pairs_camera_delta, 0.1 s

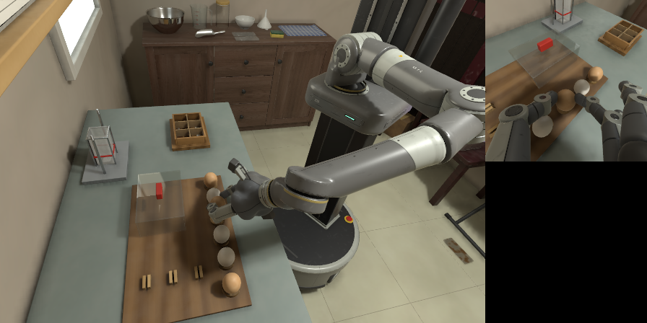R -59 103 737, -65 19 74, 55 -55 63, 29, tips 0 -27 176, 30 102 173, 0 25 178, -30 105 172. Base. Camera 676, 7 -74 -67

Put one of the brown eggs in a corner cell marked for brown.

position x=+0 y=-1 z=-1 rotation rx=+0.0 ry=+0.0 rz=+0.1 grip=-15 thumb thumb_x=+0 thumb_y=+7 thumb_z=-2 index index_x=+0 index_y=-3 index_z=+2 middle middle_x=+0 middle_y=-11 middle_z=-3 ring ring_x=+0 ring_y=+4 ring_z=-2 | base forward=+0 left=+0 turn_left=+0.0
